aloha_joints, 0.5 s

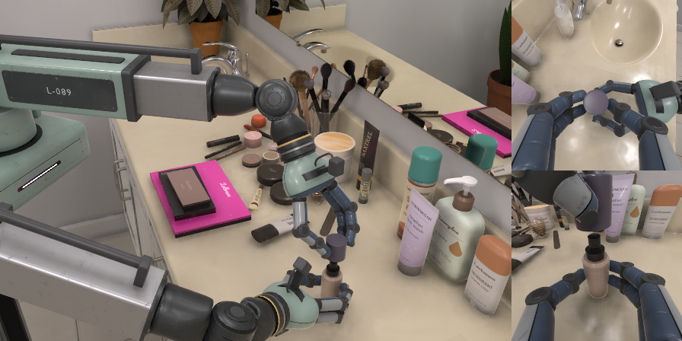R joints -15 71 197 78 -50 -8, 693 200 45, 33 87 -36, 94 -35 0, 27, tips 0 -22 145, 12 22 147, -12 22 146. L joints 12 90 103 27 -62 42, 691 207 137, 53 -29 -80, -48 -88 0, 26, tips 0 22 145, 12 -22 146, -12 -22 146. Torso joints 645. Camera 820 -417 668, -33 78 -53, 92 39 0
[0.209, 1.565, 0.103, 0.464, -1.090, 0.740, 0.21, 0.000, 0.022, 0.145, 0.012, -0.022, 0.146, -0.012, -0.022, 0.146, -0.270, 1.239, 0.197, 1.364, -0.881, -0.134, 0.22, 0.000, -0.022, 0.145, 0.012, 0.022, 0.147, -0.012, 0.022, 0.146, 0.645]

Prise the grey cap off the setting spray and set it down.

[0.249, 1.557, 0.068, 0.485, -1.102, 0.695, 0.09, 0.000, 0.008, 0.140, 0.012, -0.011, 0.143, -0.012, -0.011, 0.143, -0.270, 1.239, 0.197, 1.364, -0.881, -0.134, 0.10, 0.000, -0.001, 0.137, 0.012, 0.005, 0.141, -0.012, 0.006, 0.141, 0.645]
